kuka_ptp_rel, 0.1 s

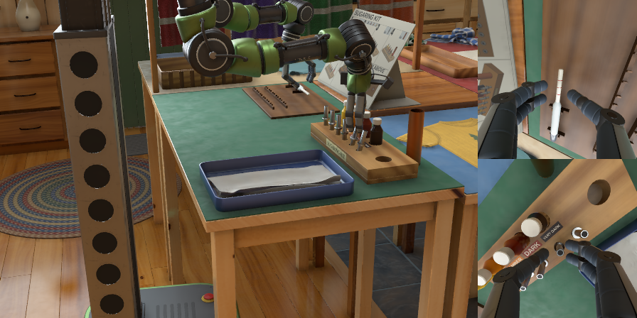R joints -6 7 89 33 -74 122, 538 -112 896, 0 0 -100, -48 -88 0, 25, tips 0 -22 146, 12 20 146, -12 20 146. L joints 29 17 72 -7 -107 -24, 524 461 868, 36 4 -93, -93 -11 -36, 30, tips 0 24 145, 12 -23 147, -12 -24 146. Torso joints 748. Base. Camera 74 -1561 1389, 10 93 -36, 99 -12 -3

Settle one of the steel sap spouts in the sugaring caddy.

R: GRIP(18.0)
R: SET_thumb({thumb_x 0.0, thumb_y 5.9, thumb_z -1.0})
R: SET_index({index_x 0.0, index_y -5.6, index_z 0.0})
R: SET_middle({middle_x 0.0, middle_y -4.8, middle_z -0.1})
L: GRIP(30.2)
